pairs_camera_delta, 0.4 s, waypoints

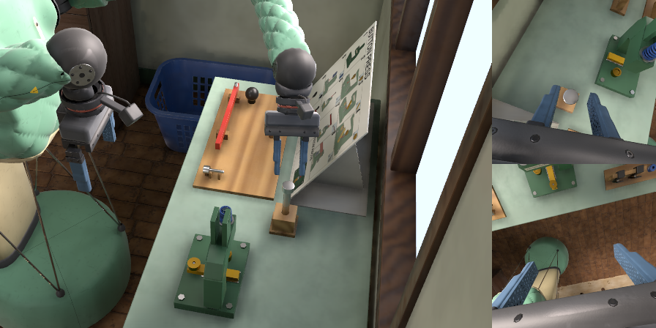R -253 -9 1043, -3 69 72, -19 70 -68, 110. L 92 11 1297, -3 98 19, -100 -3 -1, 41. Base. Camera 1122, 3 -69 -72

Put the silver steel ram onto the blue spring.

R: position x=+0 y=+0 z=+0 rotation rx=-0.1 ry=+0.0 rz=+0.0 | L: position x=-2 y=+37 z=+28 rotation rx=+0.0 ry=+0.0 rz=-0.1 | base forward=+0 left=+0 turn_left=+0.0
